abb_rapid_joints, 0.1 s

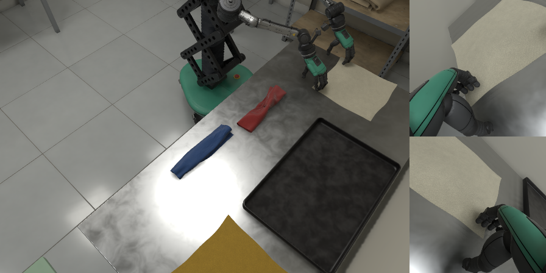R joints 67 16 -71 48 42 -51 39, 677 -122 17, -4 0 -100, 100 0 -4, 73, tips 15 3 124, 21 90 125, 4 91 126, -13 91 122, -27 90 109. L joints 60 8 -51 45 27 -54 32, 679 94 17, -4 -2 -100, -100 1 4, 73, tips 15 -3 124, 21 -90 125, 4 -92 126, -13 -91 122, -27 -91 109. Torso joints 291. Base. Camera 1012 -1203 1042, -39 42 -82, 73 68 0
T_ROB_R: MoveAbsJ [66.6,16.2,-71.3,48.3,41.7,-50.8,39.3], vmax, fine, tool0;
T_ROB_R: g_MoveTo 72.5;
T_ROB_R: Set_thumb [14.9,3.3,124.5];
T_ROB_R: Set_index [21.5,90.4,125.3];
T_ROB_R: Set_middle [4.2,91.2,125.6];
T_ROB_R: Set_ring [-12.8,91.1,122.1];
T_ROB_R: Set_little [-27.0,89.8,108.9];
T_ROB_L: MoveAbsJ [59.8,7.9,-50.8,44.7,26.9,-54.3,32.3], vmax, fine, tool0;
T_ROB_L: g_MoveTo 72.5;
T_ROB_L: Set_thumb [14.8,-3.2,124.2];
T_ROB_L: Set_index [21.5,-90.0,125.3];
T_ROB_L: Set_middle [3.7,-91.6,125.8];
T_ROB_L: Set_ring [-12.6,-90.9,121.6];
T_ROB_L: Set_little [-27.3,-91.2,108.5];
Set_torso [291.1];
Set_base [0.0,0.0,0.0];

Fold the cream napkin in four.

T_ROB_R: MoveAbsJ [66.8,15.2,-71.0,45.8,43.0,-50.0,37.6], vmax, fine, tool0;
T_ROB_R: Set_thumb [14.7,3.8,124.4];
T_ROB_R: Set_index [21.4,89.9,125.3];
T_ROB_R: Set_middle [3.6,90.0,125.2];
T_ROB_R: Set_ring [-12.7,90.5,122.1];
T_ROB_R: Set_little [-27.7,93.1,107.6];
T_ROB_L: MoveAbsJ [60.7,6.4,-50.8,41.3,27.4,-53.7,31.4], vmax, fine, tool0;
T_ROB_L: g_MoveTo 71.8;
T_ROB_L: Set_thumb [14.9,-3.7,124.2];
T_ROB_L: Set_index [21.5,-90.2,125.3];
T_ROB_L: Set_middle [3.4,-90.5,126.3];
T_ROB_L: Set_ring [-12.6,-90.4,121.6];
T_ROB_L: Set_little [-27.4,-92.0,108.3];
Set_base [-12.8,11.8,0.0];
